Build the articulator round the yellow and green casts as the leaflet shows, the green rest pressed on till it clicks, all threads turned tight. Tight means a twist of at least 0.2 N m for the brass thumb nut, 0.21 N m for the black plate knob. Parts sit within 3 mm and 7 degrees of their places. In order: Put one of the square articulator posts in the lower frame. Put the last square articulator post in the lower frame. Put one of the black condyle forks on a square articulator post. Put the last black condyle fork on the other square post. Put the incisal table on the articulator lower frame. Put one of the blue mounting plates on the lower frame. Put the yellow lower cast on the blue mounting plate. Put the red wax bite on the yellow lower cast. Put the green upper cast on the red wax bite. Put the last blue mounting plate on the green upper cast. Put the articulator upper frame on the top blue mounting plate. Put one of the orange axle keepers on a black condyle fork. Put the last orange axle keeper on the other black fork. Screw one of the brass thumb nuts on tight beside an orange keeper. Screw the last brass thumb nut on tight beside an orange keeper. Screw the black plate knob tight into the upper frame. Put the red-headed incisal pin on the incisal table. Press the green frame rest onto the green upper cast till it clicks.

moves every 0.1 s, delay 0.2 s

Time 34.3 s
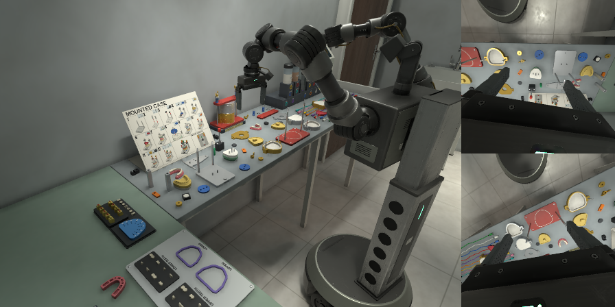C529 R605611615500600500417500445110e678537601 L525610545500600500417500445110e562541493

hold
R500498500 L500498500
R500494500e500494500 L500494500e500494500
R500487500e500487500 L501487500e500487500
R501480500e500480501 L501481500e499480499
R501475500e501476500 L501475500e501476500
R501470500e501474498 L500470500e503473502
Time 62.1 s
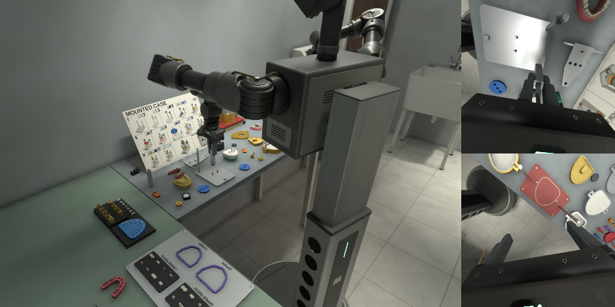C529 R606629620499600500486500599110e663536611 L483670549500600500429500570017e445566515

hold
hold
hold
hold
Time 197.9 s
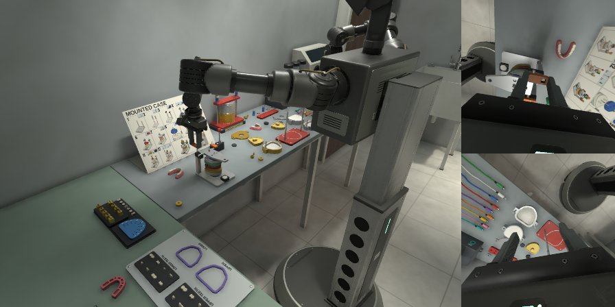C529 R636629649500600500512500401081e694542649 L468648531499600500428499570037e478559474

L500505500
L500503500
hold
hold
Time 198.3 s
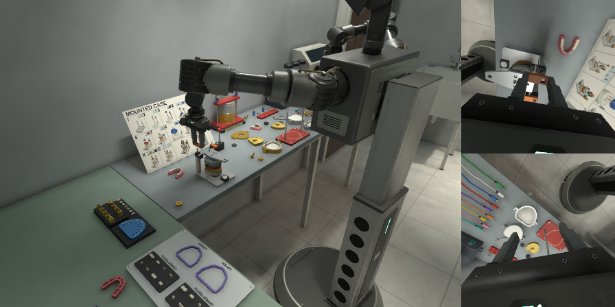C529 R636629649500600500512500401081e694542649 L469650531500600500428500570037e478560475

hold
L500503499
L500505499
L500508499
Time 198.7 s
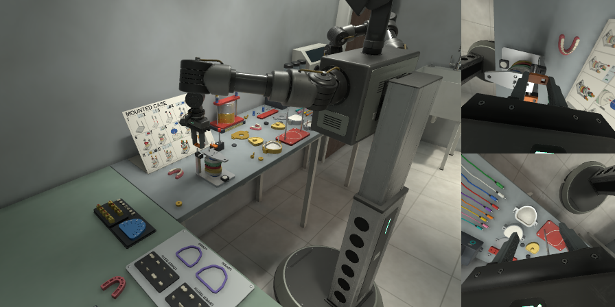C529 R636629649500600500512500401081e694542649 L469650531500600500428500570037e478560475

L500511500
L501515500500501500500
L501517500
L500515500
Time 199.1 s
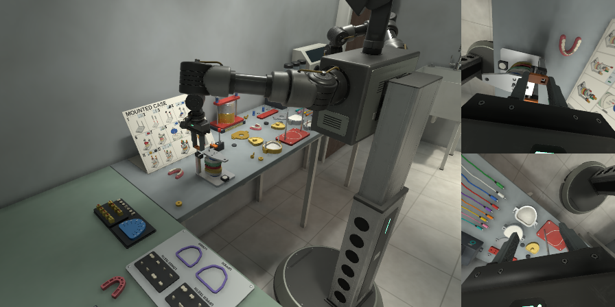C529 R636629649500600500512500401081e694542649 L470654531500600500429500570037e478562476

L500511500
L500506500
hold
hold
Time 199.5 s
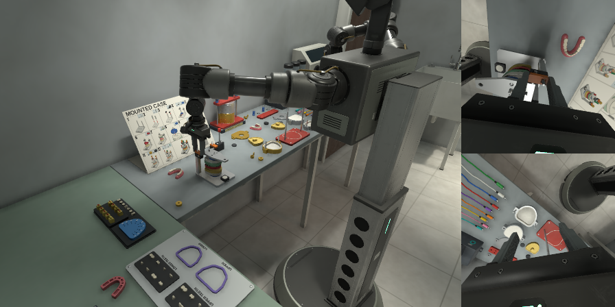C529 R636629649500600500512500401081e694542649 L470659531500600500429500570037e477565476

hold
L500501499500500499511
hold
hold
L500500500
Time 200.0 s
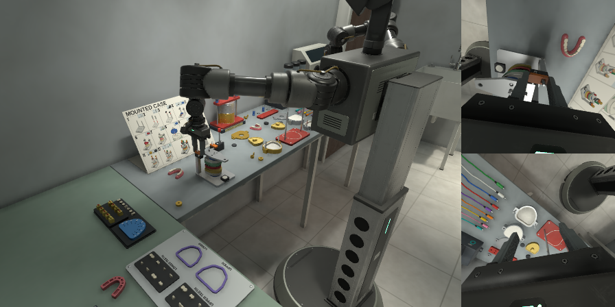C529 R636629649500600500512500401081e694542649 L470659531501600500429500570046e477565476

hold
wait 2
L500492500
L500485498500499500500
L497476490500494501500
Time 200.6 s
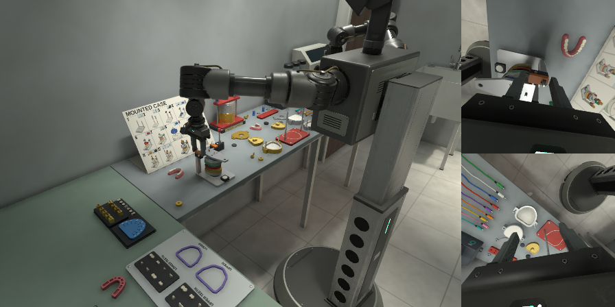C529 R636629649500600500512500401081e694542649 L469659531501600500429500570048e477565476

L494476479500487501497
L489489464500473500500e503497463
L485508451500462500500e505507457
L481523441500454500500e507514451
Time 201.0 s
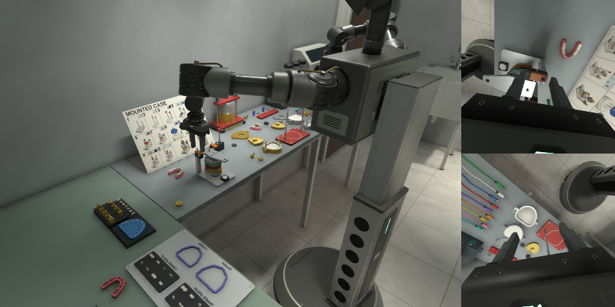C529 R636629649500600500512500401081e694542649 L468651525500600501418499558045e478562468

L480528438500453500500
L480528437500453500500
L481529438499453500500
L483529443499454500500
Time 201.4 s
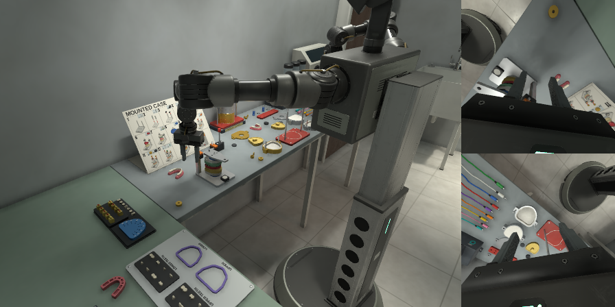C529 R636629649500600500512500401081e694541649 L461659505500600501400500508045e482568450

L485531449500458500500
L488535461500469500500
L491535475500483500500
L496529489
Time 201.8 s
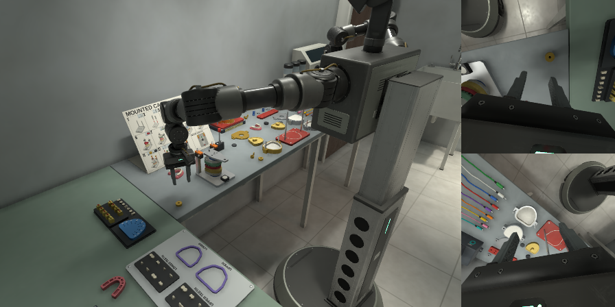C529 R636629649500600500512500401081e694541649 L455670484500600500412500452045e486573439

L499520496500499501500
L500511499500500501500
hold
hold
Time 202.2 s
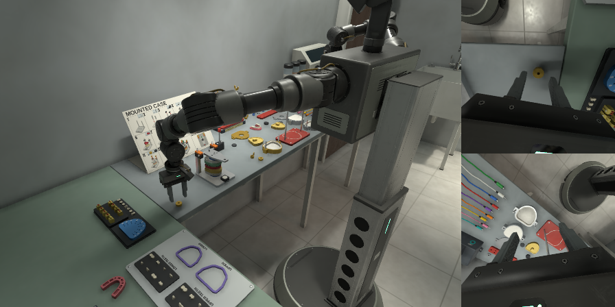C529 R636629649500600500512500401081e694541649 L453681479500600500417500444045e485576441

hold
hold
hold
L500507501
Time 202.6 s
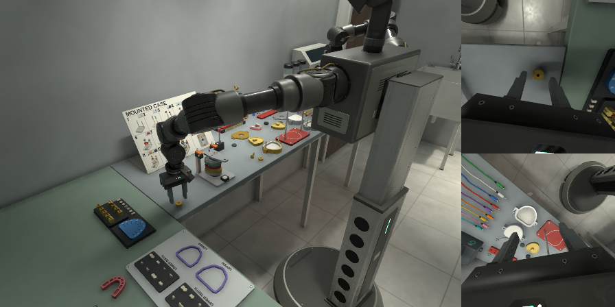C529 R636629649500600500512500401081e694541649 L453681479500600500417500444045e485576441

L500515501
L500518500
L499515500
L500509500
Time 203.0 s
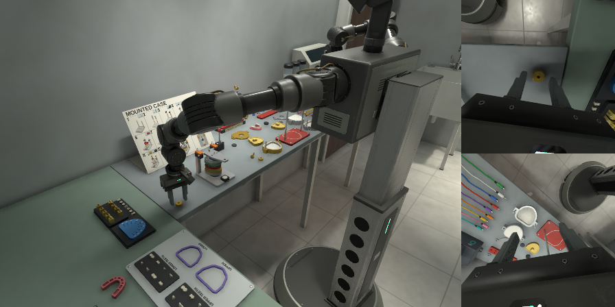C529 R636629649500600500512500401081e694541649 L453686479500600500417500444045e485577443

L500504500
hold
L500500500500500500460
L500500500500500500460
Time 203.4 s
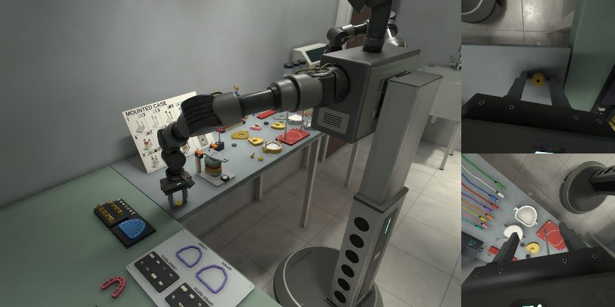C529 R636629649500600500512500401081e694541649 L453688479500600500417500444045e484578444

L500500500500500500460
L500500500500500500463
hold
hold
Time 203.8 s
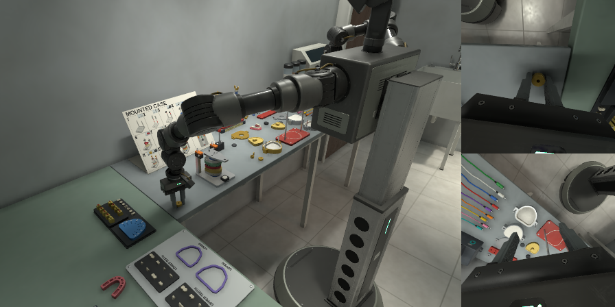C529 R636629649500600500512500401081e694541649 L453688479500600500417500444024e484578444

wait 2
L500492500
L500482500
L500468500
L501458502
